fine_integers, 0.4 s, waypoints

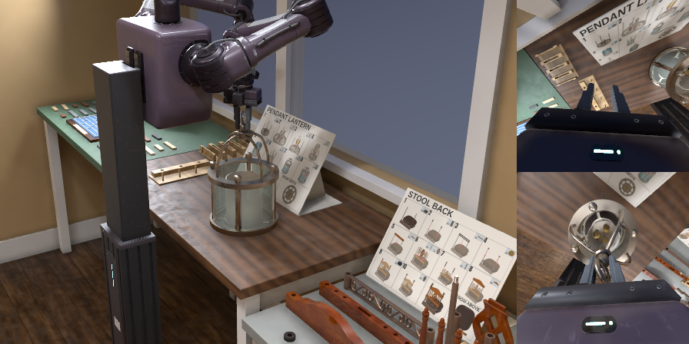R 295 0 337, 0 0 -100, 61 -79 0, 23. L 502 327 366, 0 0 -100, -49 -87 0, 32. Base. Camera -731 -1683 990, 50 78 -38, 84 -54 0
29486,-40,33664,-29735,-10114,0,2259,50241,32673,36560,30356,-7970,-56,3189,0,0,0

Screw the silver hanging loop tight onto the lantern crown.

29524,-90,33715,-29778,-9925,69,5467,50220,32665,36597,30368,-7974,-41,3189,-1,-2,-1
